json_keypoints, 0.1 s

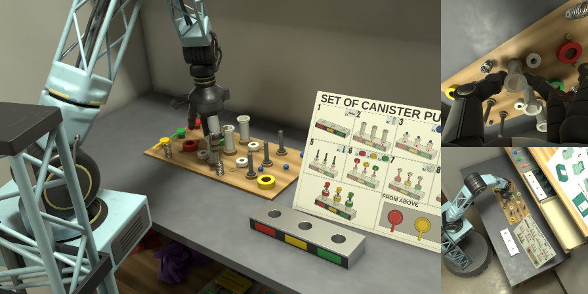R 601 -77 935, -1 0 -100, 78 63 -1, 23, tips 0 -23 175, 30 116 164, 0 23 178, -30 116 164. Camera -602 -660 1637, 80 37 -48, 37 -92 -10
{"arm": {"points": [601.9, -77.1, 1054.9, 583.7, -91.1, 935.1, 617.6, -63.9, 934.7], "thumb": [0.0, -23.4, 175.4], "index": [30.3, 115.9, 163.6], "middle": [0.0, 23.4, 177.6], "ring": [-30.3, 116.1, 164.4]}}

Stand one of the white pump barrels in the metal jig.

{"arm": {"points": [601.9, -77.1, 1057.8, 589.6, -86.4, 937.9, 611.8, -68.6, 937.6], "thumb": [0.0, -10.6, 170.1], "index": [30.3, 107.9, 168.6], "middle": [0.0, 0.6, 168.9], "ring": [-30.3, 109.1, 169.4]}}
